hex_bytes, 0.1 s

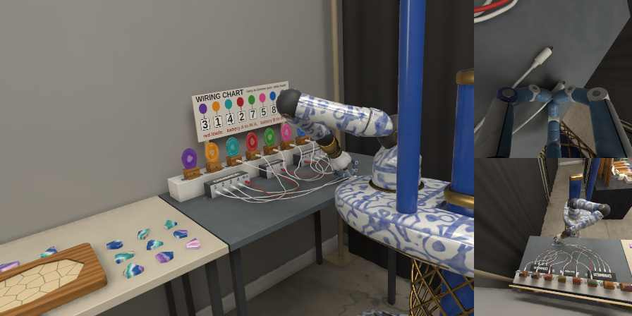R 451 514 1354, 51 83 23, 73 -28 -62, 4, tips 0 -11 132, 8 4 130, -8 6 132. Base. Camera 1347, -3 26 96, 99 11 0

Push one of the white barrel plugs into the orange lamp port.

8168087B1800800800FFF80080E7F37F47FA8058007F37F3800800800
